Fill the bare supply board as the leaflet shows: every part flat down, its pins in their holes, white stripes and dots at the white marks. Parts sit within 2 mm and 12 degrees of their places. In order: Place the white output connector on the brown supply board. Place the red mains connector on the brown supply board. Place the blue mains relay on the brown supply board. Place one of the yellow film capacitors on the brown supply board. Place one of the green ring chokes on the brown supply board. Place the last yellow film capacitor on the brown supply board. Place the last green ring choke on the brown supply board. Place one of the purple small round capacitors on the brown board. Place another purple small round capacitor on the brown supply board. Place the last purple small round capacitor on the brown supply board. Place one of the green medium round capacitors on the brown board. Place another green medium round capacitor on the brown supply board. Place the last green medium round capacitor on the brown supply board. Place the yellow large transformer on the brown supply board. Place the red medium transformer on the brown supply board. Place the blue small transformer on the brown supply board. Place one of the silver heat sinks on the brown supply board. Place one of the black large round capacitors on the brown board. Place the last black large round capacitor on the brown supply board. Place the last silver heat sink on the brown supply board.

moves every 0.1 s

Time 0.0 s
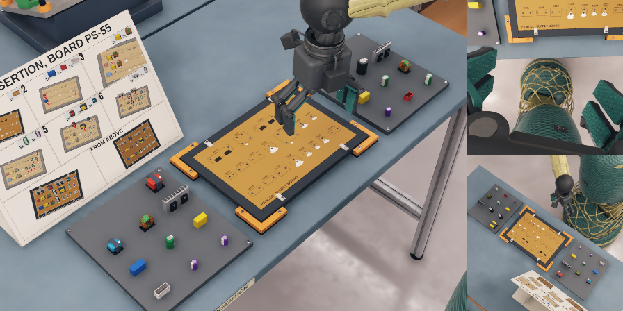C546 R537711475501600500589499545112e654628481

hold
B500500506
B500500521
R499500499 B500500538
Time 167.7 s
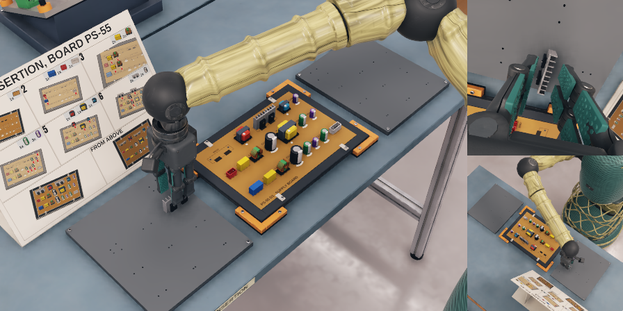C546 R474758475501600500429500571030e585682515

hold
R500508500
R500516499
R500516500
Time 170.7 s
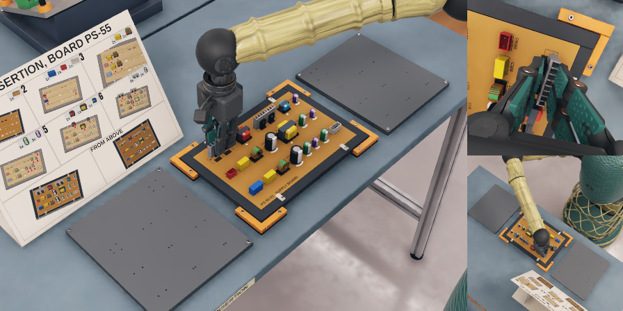C546 R495760508500600500429500571015e611684533

R500504500
R500504500
R500502500
R500501500
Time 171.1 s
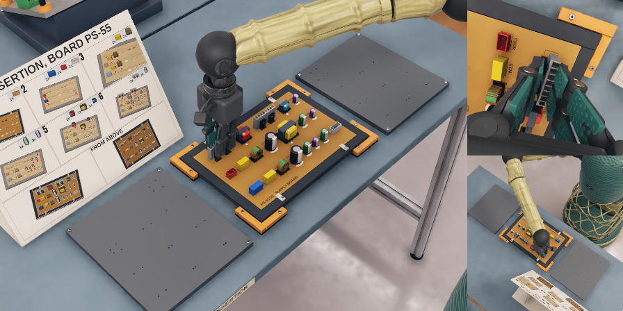C546 R495762508500600500429500571015e611684533

hold
R500500499
R500501498
R500503499
R500504500
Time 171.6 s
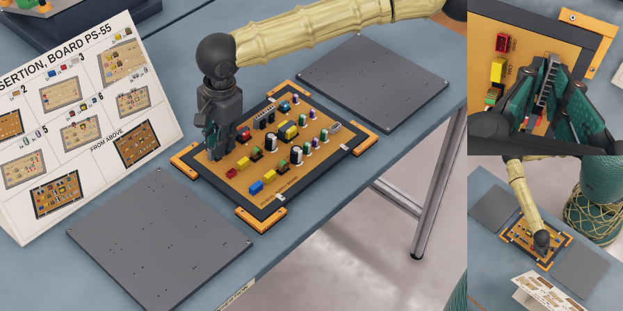C546 R495763508500600500429500571015e610684533

R500503500
hold
hold
R500502500500500500510
R500502500500500500508
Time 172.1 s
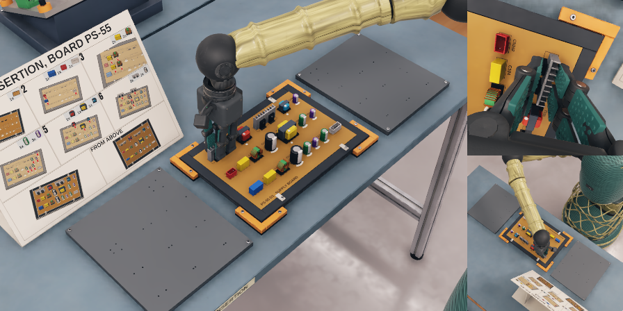C546 R495763508500600500429500571025e610685533

hold
hold
R500499499
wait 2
R500496500
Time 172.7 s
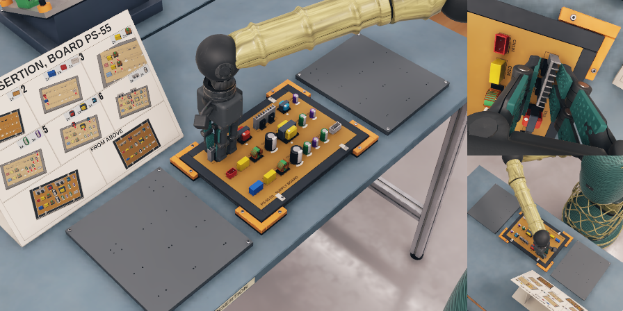C546 R495763508500600500429500571024e610685533

R500490500
R500478500e503493498
R502466500500500500526e506489497
R512455503e517482497
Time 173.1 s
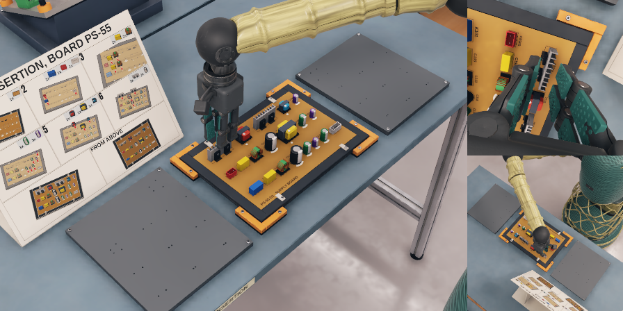C546 R496752508500600500429500571028e612681532

R527448507500500500540e531477500
R551445514500500500540e553476506
R571447520500500500540e572480511
R584453524500500500534e584487511
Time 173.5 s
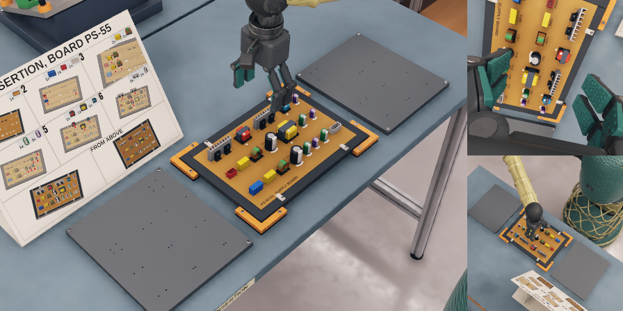C546 R520728515499600500429499571100e635672534

R586460524e585494509
R569472518e567499505
R547483513e544501502
R523493507
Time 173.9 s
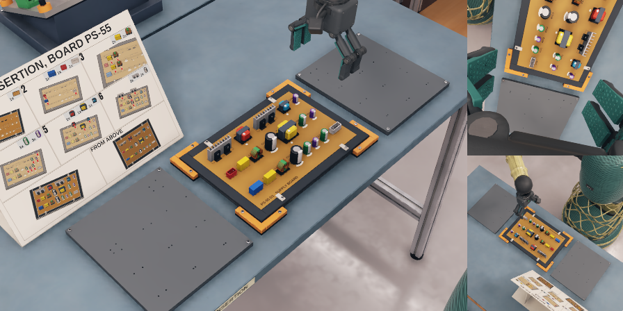C546 R547717523499600501429499571112e665671537

hold
hold
hold
hold
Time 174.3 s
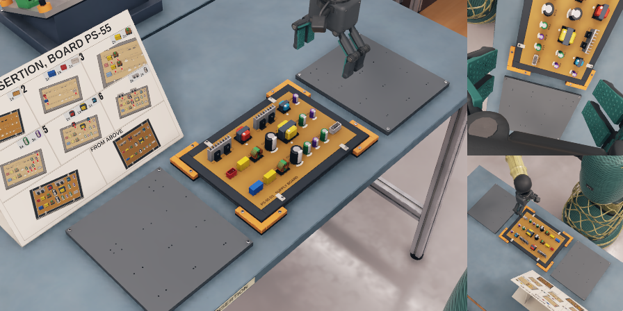C546 R547717523500600500429500571112e666671537

hold
hold
hold
hold
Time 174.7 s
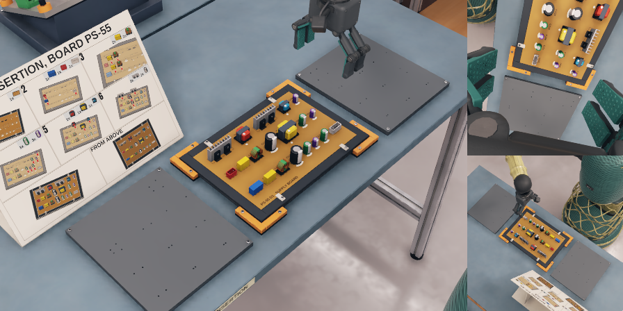C546 R547717523500600500429500571112e666671537

hold
hold
hold
hold
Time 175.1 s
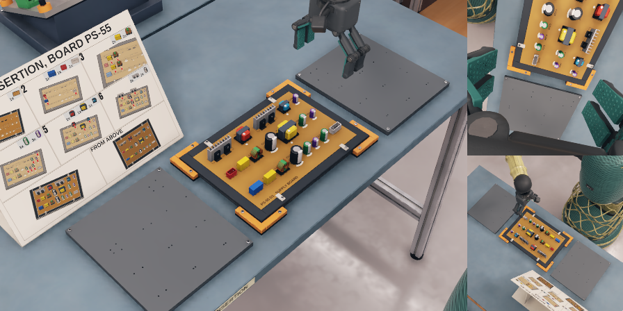C546 R547717523500600500429500571112e666671537

done
